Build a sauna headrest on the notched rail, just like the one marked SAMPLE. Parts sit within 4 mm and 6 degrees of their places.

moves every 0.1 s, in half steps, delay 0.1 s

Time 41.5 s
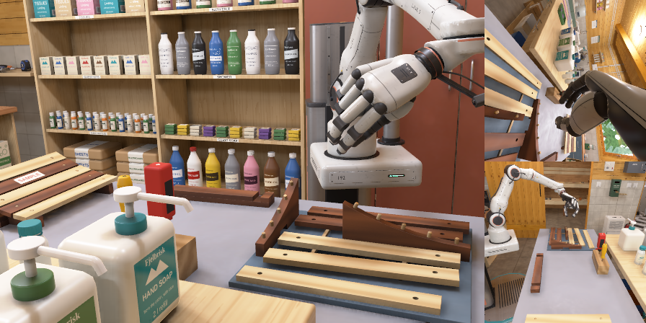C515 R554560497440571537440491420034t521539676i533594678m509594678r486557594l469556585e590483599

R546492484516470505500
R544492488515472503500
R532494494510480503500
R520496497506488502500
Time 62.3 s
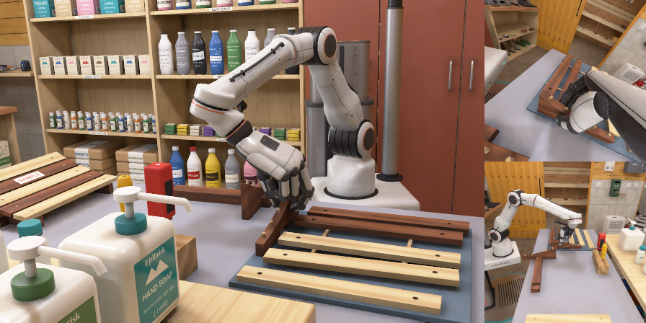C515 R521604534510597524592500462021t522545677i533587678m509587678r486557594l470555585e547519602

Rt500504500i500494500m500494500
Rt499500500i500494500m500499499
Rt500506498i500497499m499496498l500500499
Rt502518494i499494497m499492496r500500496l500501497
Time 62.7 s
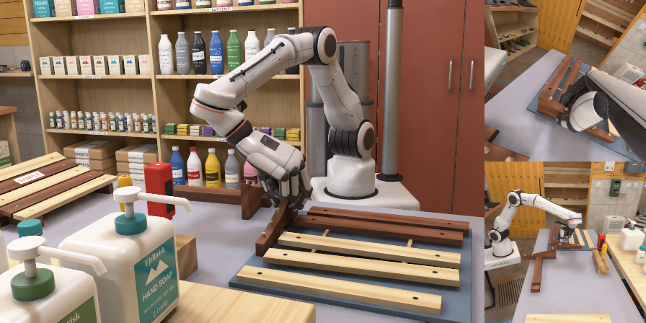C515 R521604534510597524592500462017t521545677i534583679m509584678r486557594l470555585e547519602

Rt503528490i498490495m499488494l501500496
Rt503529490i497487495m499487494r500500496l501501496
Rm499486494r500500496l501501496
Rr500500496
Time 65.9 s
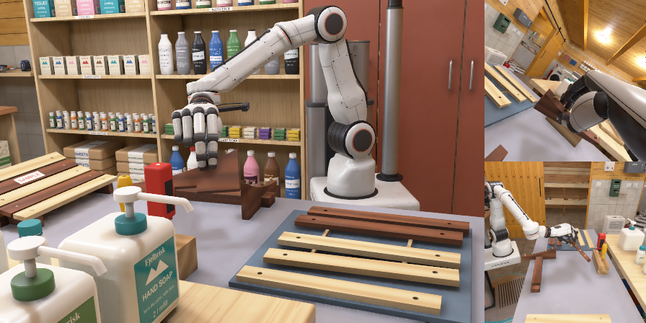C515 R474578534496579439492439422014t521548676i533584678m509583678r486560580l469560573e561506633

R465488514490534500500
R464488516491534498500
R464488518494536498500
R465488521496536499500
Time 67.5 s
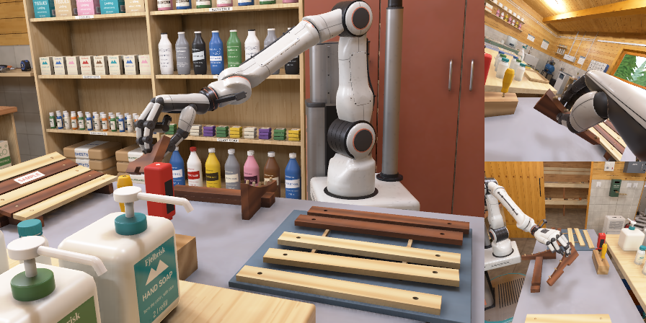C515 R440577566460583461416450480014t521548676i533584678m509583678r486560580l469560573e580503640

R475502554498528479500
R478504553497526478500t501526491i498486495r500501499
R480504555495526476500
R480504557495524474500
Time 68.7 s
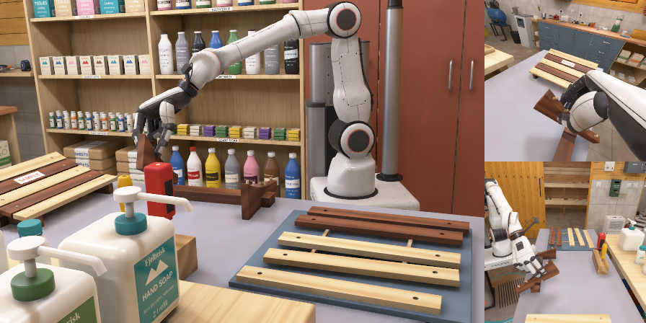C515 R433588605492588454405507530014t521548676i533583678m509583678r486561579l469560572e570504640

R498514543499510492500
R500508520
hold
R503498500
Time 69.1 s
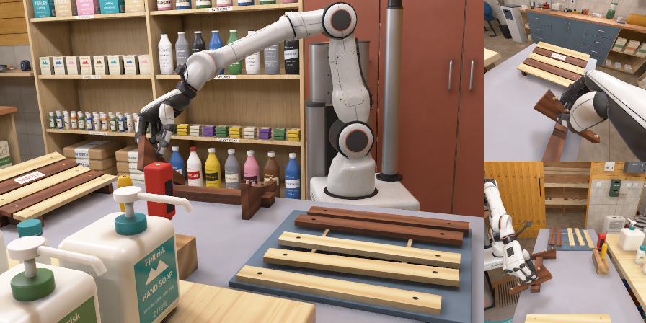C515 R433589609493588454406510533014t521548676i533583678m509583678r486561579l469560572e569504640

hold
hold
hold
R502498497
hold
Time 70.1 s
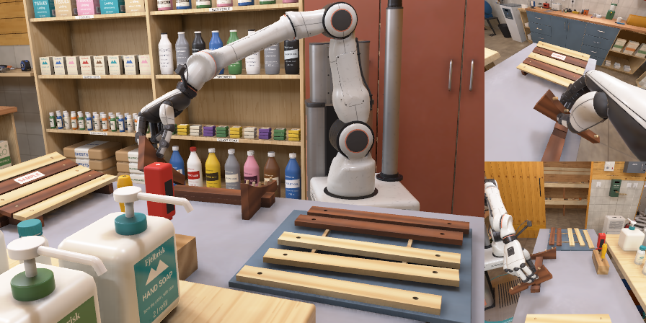C515 R433588608494590456406510533014t521548676i533583678m509583678r486561579l469560572e569504640

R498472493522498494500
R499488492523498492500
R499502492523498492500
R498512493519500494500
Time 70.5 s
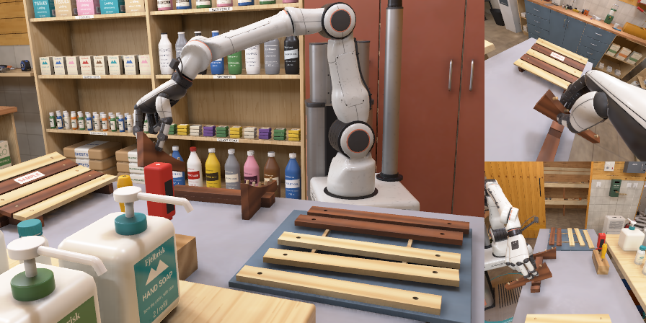C515 R433585608499596471406509534014t521548676i533583678m509583678r486561579l469560572e566504638

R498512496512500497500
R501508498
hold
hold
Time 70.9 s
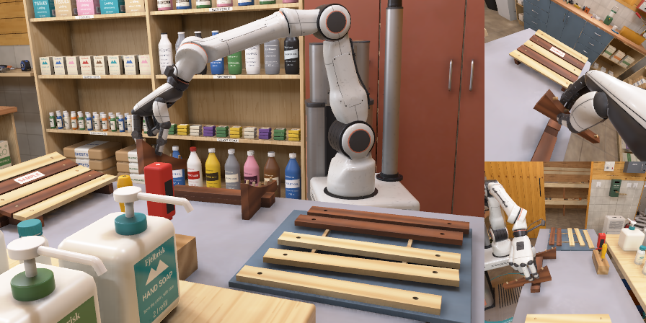C515 R432587608501598478407509535014t521548676i533583678m509583678r486561579l469560572e564505637

R512500487
R525504473
R533508462502498501500
R534512460
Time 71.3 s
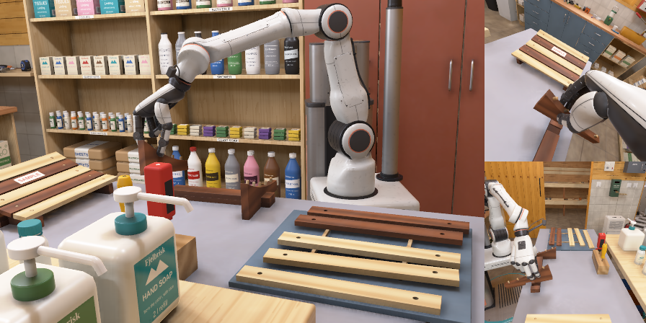C515 R435588604501598478407509535014t521548676i533583678m509583678r486561579l469560572e566504637

R524520471
R513524485
R506522495
R503514500
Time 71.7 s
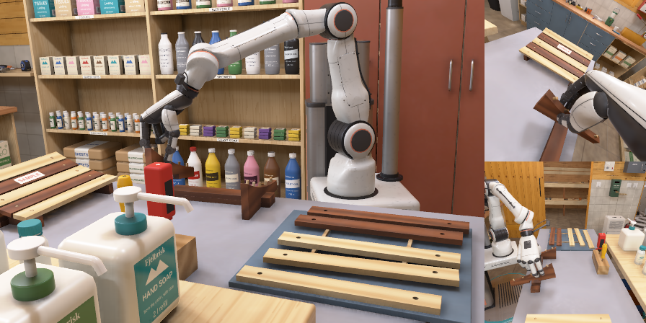C515 R440593599501598479406508534014t521548676i533583678m509583678r486561579l469560572e567504637

R502512501
R501512498
R499506494
R497502488501500498500
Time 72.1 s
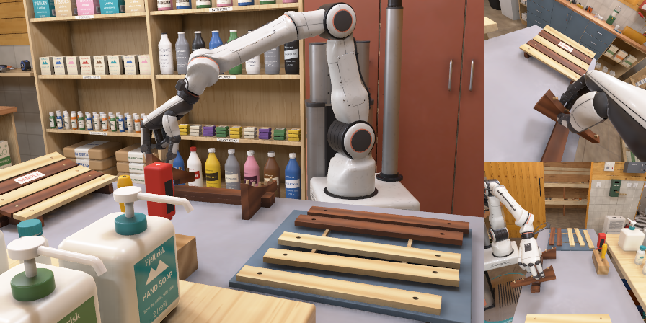C515 R440596598501598478406508534014t521548676i533583678m509583678r486561579l469560572e566504636

R493502485508500496500
R493508485514498491500
R493512482517498490500
R492514484518498489500
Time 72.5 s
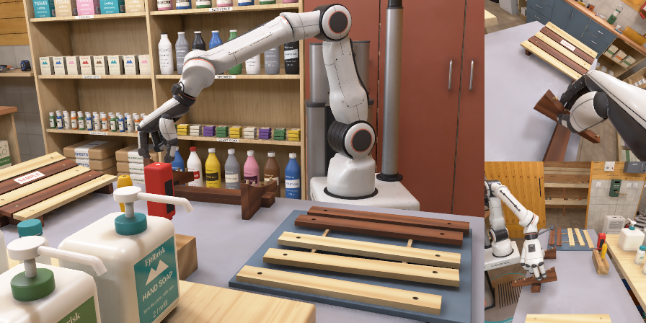C515 R438598596506599486407510534014t521548676i533583678m509583678r486561579l469560572e560506633

R489516487515498483500
R488516493510498480500
R488514499503498482500
R490508503497498488500
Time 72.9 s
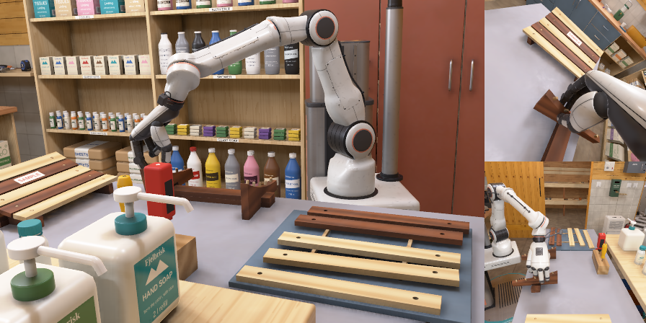C515 R436602594520598495408520534014t521548676i533583678m509583678r486561579l469560572e549510628

R494504505495500494500
R494500505
R496498505
R498496503500500503500
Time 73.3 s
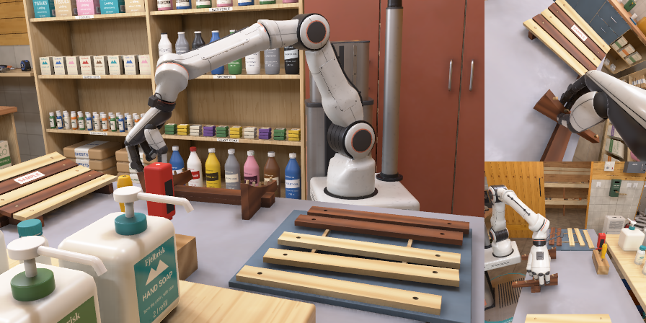C515 R435603595523597493409524533014t521548676i533583678m509583678r486561579l469560572e547511628

R504498501503500512500
R512498497507500520500
R516496495508502523500
R515498493508502523500
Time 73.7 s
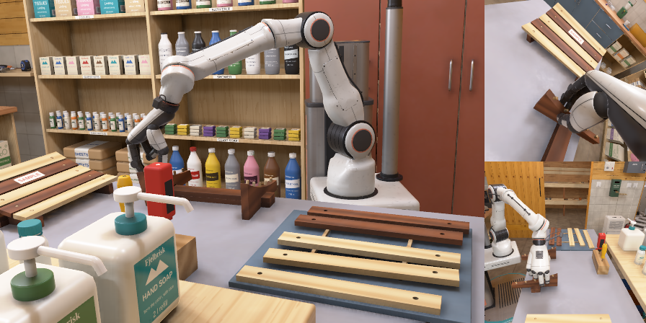C515 R435603595511599497407511535014t521548676i533583678m509583678r486561579l469560572e553508629

R514502495507500520500
R511506496507500515500
R507506498503500510500
R504506498501500506500t503527491i498486495m499487494
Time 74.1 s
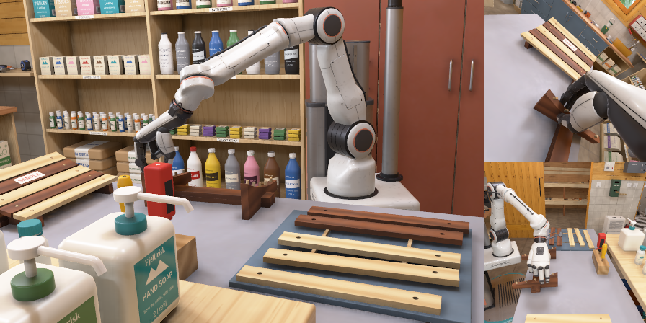C515 R437604594499600501406498535014t521548676i533583678m509583678r486561579l469560572e558507630

R504506498502500504500
R506508499
hold
R502500501
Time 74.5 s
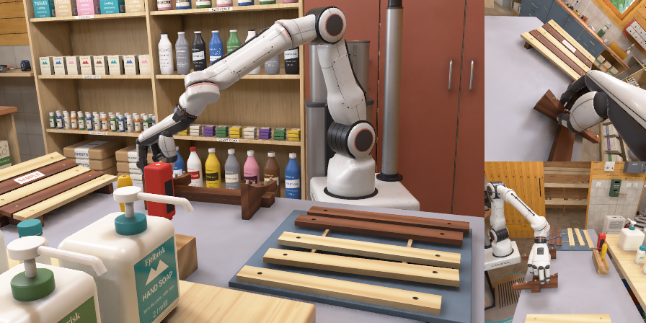C515 R437606594497600502407496535014t521548676i533583678m508583678r486561579l469560572e558507629

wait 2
Rt502520493i498489496m500490495
Rt501507498i499496499m500496499
Rt500499500i500501500m500501500
Rt500499500
Rt500499500i500502500m500502500
Rt500498500i500502500m500502500
Rt500495500i500506500m500507500r500499502l500499502
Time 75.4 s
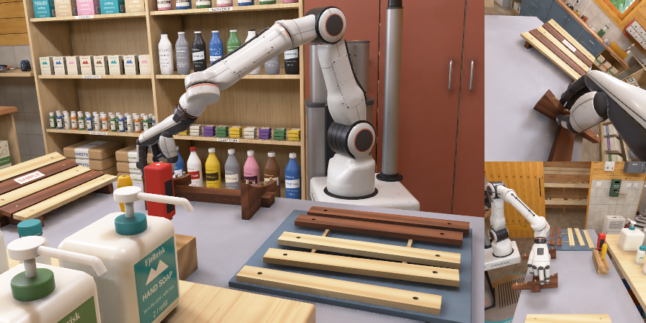C515 R437606594497600502407496535021t521544676i533587678m509587678r486561579l469560573e558507629

Rt500489500i500511500m500511500l500500504
Rt500486500i500515500m500515500r500498508l500498505
Rr500498506l501497508
hold
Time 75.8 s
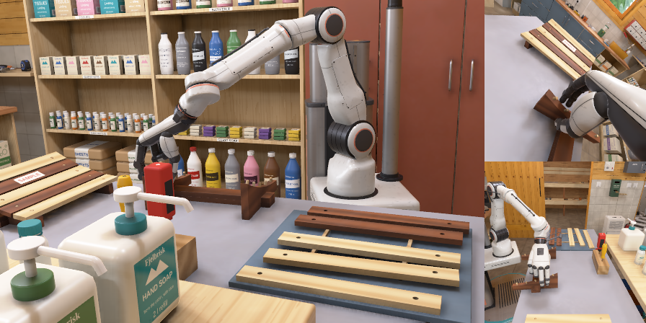C515 R437606594497600502407496535049t521531676i533601678m509602678r486558586l469557579e558507629

Rr500498505l501498504
Rl501500502
Rr500500503l501500502
Rr500500503
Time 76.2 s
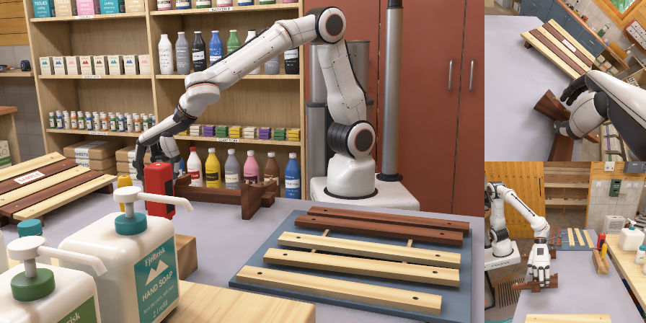C515 R437606594497600502407496535052t521529676i533603678m509603678r486557592l470556584e558507629

Rr500501502
Rr500501502
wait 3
R500494500
R500478500
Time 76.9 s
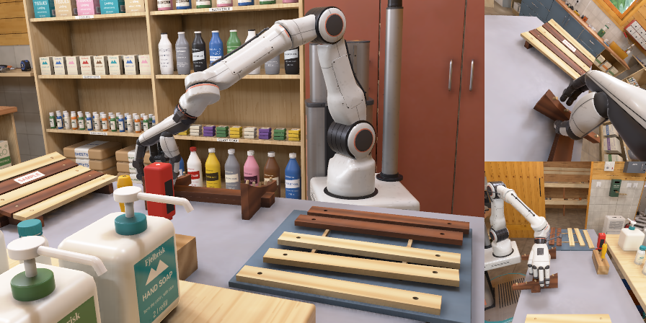C515 R437605594497600502407496535052t521529676i533603678m509603678r486557594l470556584e558507629

R504458498
R511434488500496500500
R519418474502492501500
R533418452500484500500
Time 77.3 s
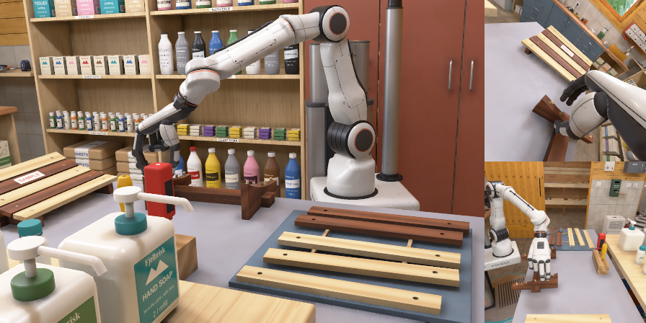C515 R440590590496600502405496531052t521529676i533603678m509603678r486557594l470556584e563505631

R544432433501478498500
R551450424501476498500
R557462415500472497500
R558474414500472497500
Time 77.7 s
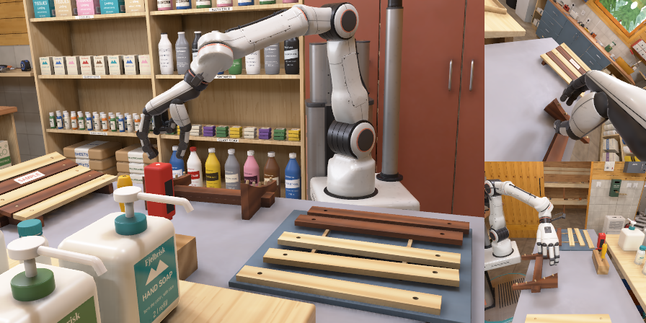C515 R451580572497600502401496512052t521529676i533603678m509603678r486557594l470556584e569504632

R560478412498472499500
R558486414498472499500
R561490413500470497500
R564496413500470497500
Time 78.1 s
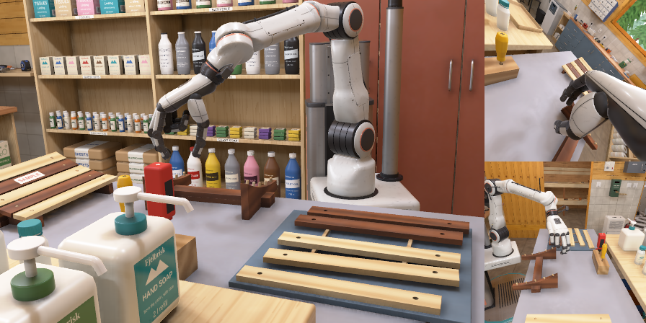C515 R464577553497600502401497490052t521529676i533603678m509603678r486557594l470556584e572504632

R566502414497470498500
R569506417497470498500
R571510421497470498500
R573514422498470499500
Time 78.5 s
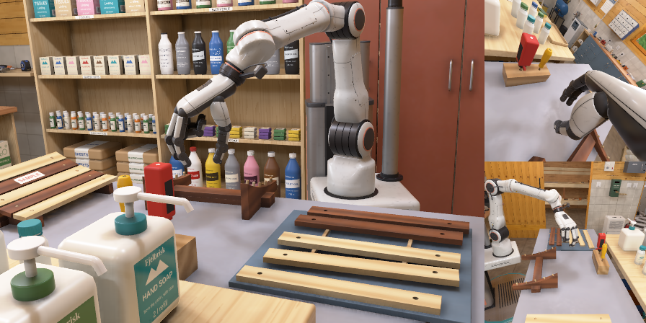C515 R477578537497600501404497471052t521529676i533603678m509603678r486557594l470556584e573504631

R574516423500470497500
R575520426498470496500
R576524424497470498500
R576526427498472499500
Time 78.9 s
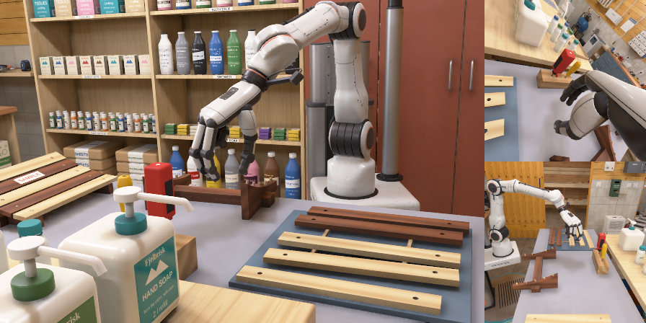C515 R495582518497600501415498448052t521529676i533603678m509603678r486557594l470556584e573504628

R578526428500472497500
R578528431498470496500
R577530433497470498500
R580532432497472498500
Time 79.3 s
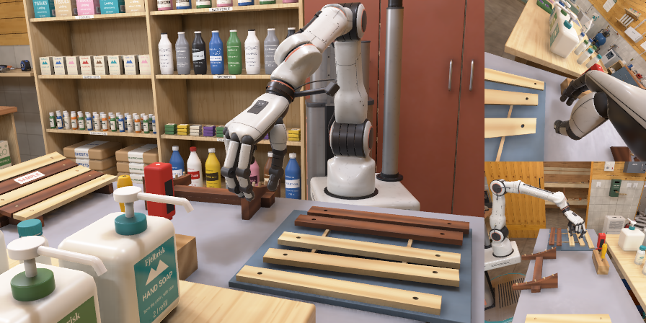C515 R509588505498600501426499432052t521529676i533603678m509603678r486557594l470556584e573505623

R580534432498472496500
R579534434500472497500
R579534436498472499500
R581536438497472498500
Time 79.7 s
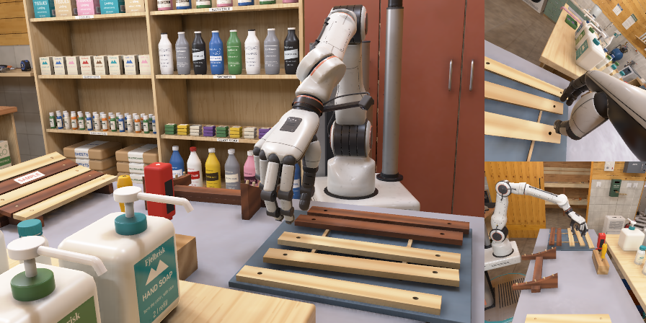C515 R527595490498600501442500418052t521529676i533603678m509603678r486557594l470556584e573507615

R578538438497472498500
R574536440498474496500
R570534445498476496500
R555526459497480498500
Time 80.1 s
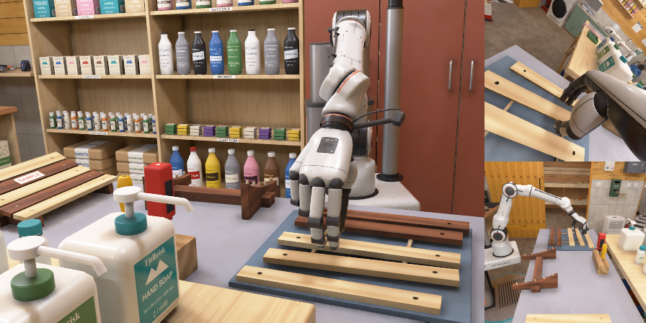C515 R543602476499600501460501409052t521529676i533603678m509603678r486557594l470556584e573511606

R535518476498488499500
R517508487498494499500
hold
hold
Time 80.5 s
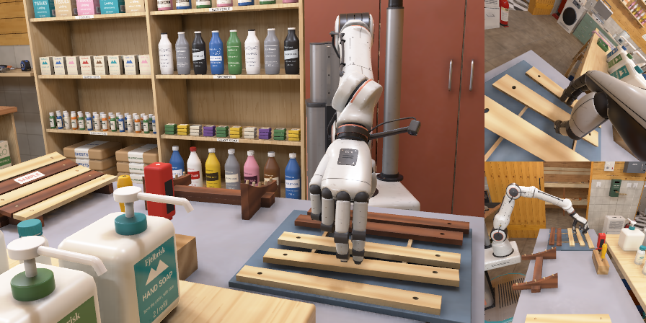C515 R548605473499600501465501406052t521529676i533603678m509603678r486557594l470556584e574512603

hold
R500498503498500499500
R500502503
R505516504
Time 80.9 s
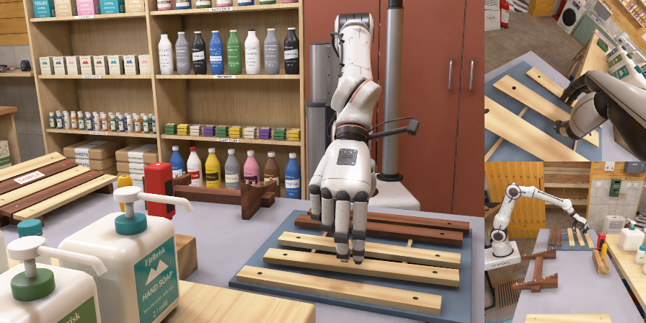C515 R548605473500600500465500406052t521529676i533603678m509603678r486557594l470556584e574512603

R508530506498500499500
R506532505
R500524503
R500518500
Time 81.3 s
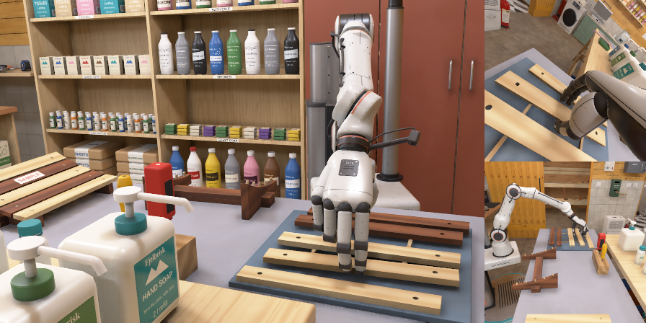C515 R549611473500600500465500406052t521529676i533603678m509603678r486557594l470556584e573512602

R500512500
R500506503
hold
hold
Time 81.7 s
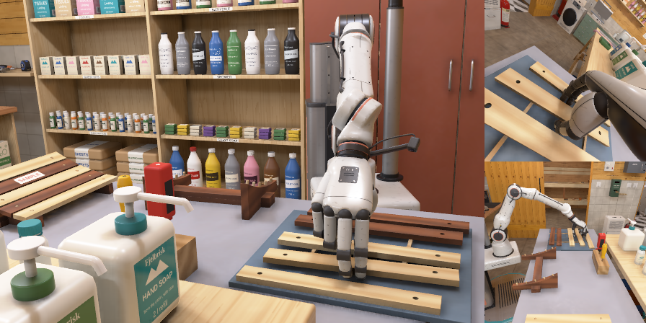C515 R549613473500600500465500406052t521529676i533603678m509603678r486557594l470556584e573513601

Rt501503500i500497500m500496499
Rt501505500i500495500m500494499
Ri500495500m500495500
Rt500504500i500495500m500496500
Rt500504500i500495500m500495500
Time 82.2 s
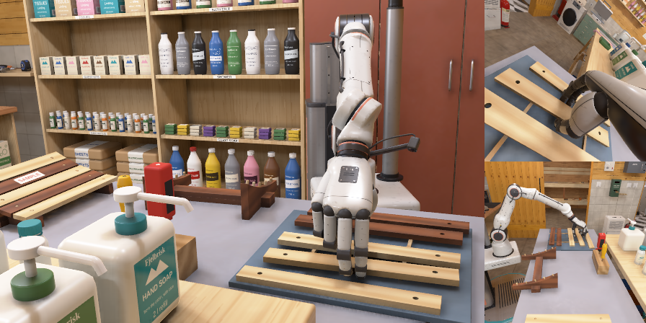C515 R549613473500600500465500406042t522534677i534597678m509597678r486557594l470556584e573513601

Rt499500500i500499500m500499500
Rt501510498i499496499m500496499r500500498l500500499
Rt502522495i499491498m500492497r500500496l501500496
Rt503529492i499487496m500488495r500500496
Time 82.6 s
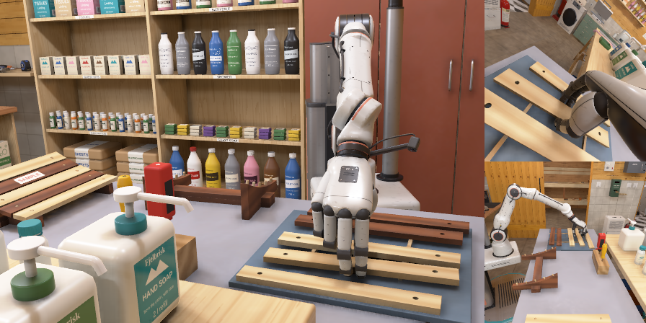C515 R549613473500600500465500406039t522536676i534596678m509596678r486557591l470556582e573513601

Rm499487495r500500496l501501496
Rt502528492i498485496m499485495r500500496l501501496
Rr500500496
Rr500501496l500501497
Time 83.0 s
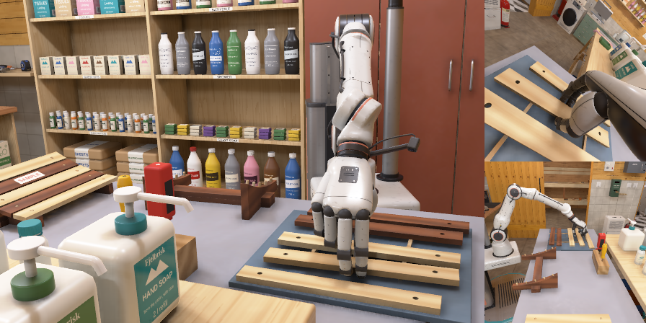C515 R549613473500600500465500406038t522536676i534595678m509595678r486557586l470557578e573513601

Rr499501496l500501497
hold
Rm500486495r499501497l500501497
R498496503
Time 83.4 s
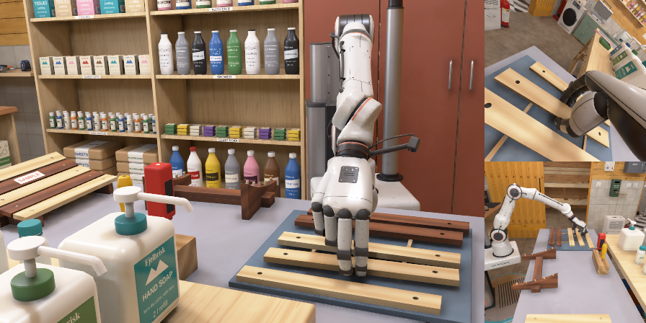C515 R549613473500600500465500406038t522536676i533595678m509595678r486558582l469558574e573513601

Rr500502498l500501498
hold
hold
R499478504m499486495r499502499
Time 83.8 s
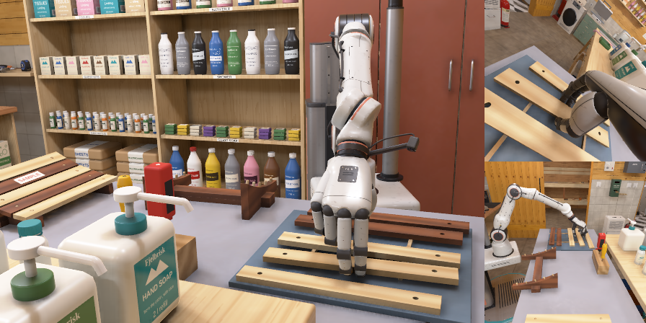C515 R549613474500600500465500406038t522536676i534595678m509595678r486560580l469559572e573513601

R496458509
R482436524
R469430542
R456430560503500500500
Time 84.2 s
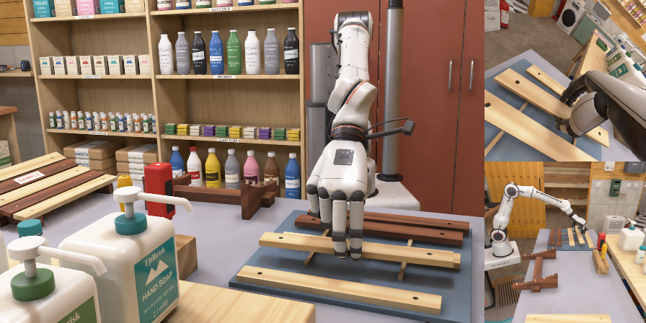C515 R545601478500600499465499406038t522536676i534595678m509595678r485561580l469559572e574509609

R451440570
R447444575504500498500
R446452577
R444456580506500499500
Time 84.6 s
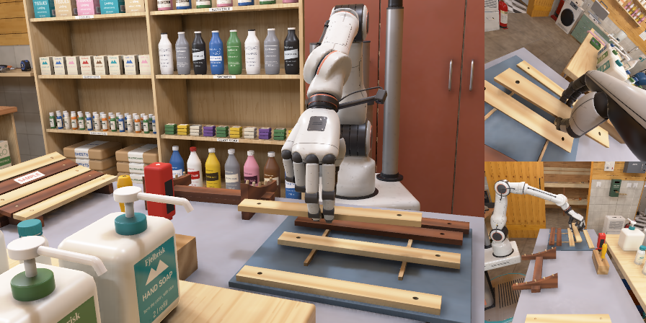C515 R533589496501600501465501406038t522536676i534595678m509595678r485561580l469559572e574505622

R444460583
R444466586
R445472588506500499500
R448478591
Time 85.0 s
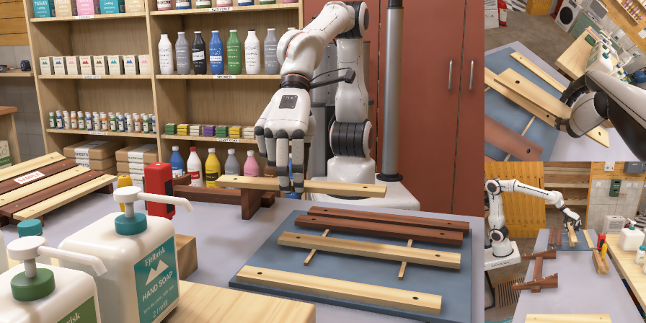C515 R521582515502600502465503406038t522536676i534595678m509595678r485561580l469559572e577503634

R451484590506500499500
R450490595
R453494594506500499500
R453500597
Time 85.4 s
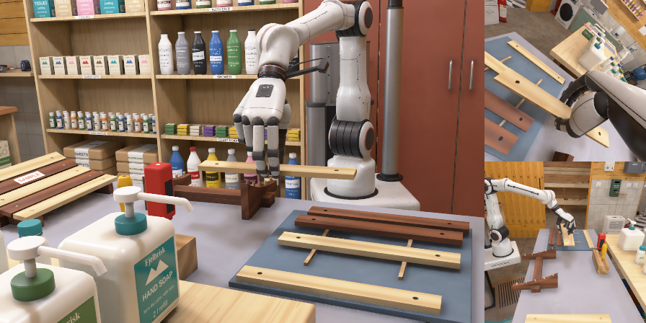C515 R511580535503600504465505406038t522536676i534595678m509595678r485561580l469559572e582503642

R456506597506500499500
R458510598506500499500
R459512596506500499500
R462518596507502498500
